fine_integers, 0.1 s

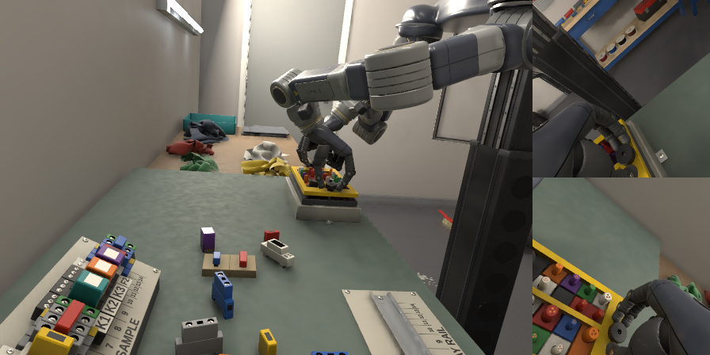R 356 -118 938, 0 0 -100, 100 -7 0, 25, tips 14 27 124, 23 66 125, 6 67 125, -10 41 59, -22 41 53. L 358 82 937, 0 0 -100, 100 -7 0, 25, tips 16 -26 124, 23 -66 125, 6 -67 125, -10 -43 56, -22 -41 51. Base. Camera 588 900 1179, -9 -96 -28, -99 7 8
35566,-11830,93755,23015,21376,-89,2503,1449,2689,12409,2347,6639,12487,628,6746,12494,-954,4062,5888,-2179,4114,5328,35801,8201,93692,-22985,-21352,23,2492,1584,-2628,12413,2346,-6556,12476,605,-6683,12500,-1013,-4277,5637,-2237,-4102,5123,0,0,0

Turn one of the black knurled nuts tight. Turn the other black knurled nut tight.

35599,-11896,93711,19603,24544,-96,2675,1455,2525,12411,2347,6724,12488,626,6778,12493,-963,4116,6214,-2067,3941,5760,35827,8129,93642,-19573,-24509,42,2479,1569,-2666,12397,2331,-6445,12460,602,-6691,12497,-1065,-4223,5583,-2152,-4172,5119,11,11,1
